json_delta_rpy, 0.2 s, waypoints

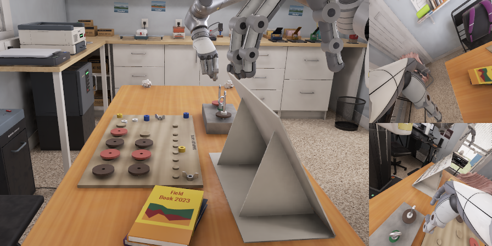R 426 -483 192, -15 2 -99, 15 99 0, 16, tips 16 28 122, 18 74 124, 7 47 80, -11 43 71. L 638 284 388, 0 0 -100, -100 0 0, 104, tips 9 10 133, 25 -112 135, 6 -113 135, -11 -113 131. Base. Camera 864 626 453, -27 -90 -34, -96 28 2

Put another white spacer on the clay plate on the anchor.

{"right": {"position": {"x": 41.2, "y": -18.5, "z": 1.7}, "rotation": {"roll": 0.0, "pitch": 0.1, "yaw": -15.0}, "grip": 0.16, "thumb": {"thumb_x": 0.1, "thumb_y": -0.1, "thumb_z": 0.0}, "middle": {"middle_x": 0.0, "middle_y": 0.1, "middle_z": -0.4}, "ring": {"ring_x": 0.0, "ring_y": 0.6, "ring_z": -0.5}}, "left": {"position": {"x": 0.2, "y": -0.5, "z": -0.1}, "rotation": {"roll": 0.1, "pitch": 0.0, "yaw": 0.0}}, "base": {"forward": 0.1, "left": -0.1, "turn_left": 0.0}}
